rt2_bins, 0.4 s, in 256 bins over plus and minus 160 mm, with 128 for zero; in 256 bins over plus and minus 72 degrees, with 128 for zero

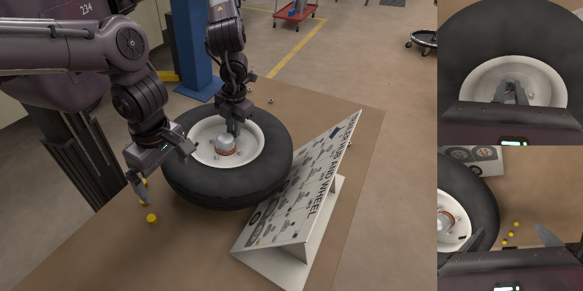R 396 -179 249, -1 1 -100, -25 -97 0, 110. L 469 99 162, 0 -1 -100, 90 -43 0, 18. Base. Camera 624 -442 664, -25 66 -71, 95 32 -4

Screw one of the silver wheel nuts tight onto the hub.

0 128 128 128 128 128 128 0 128 128 129 128 128 39 234 128 128 128
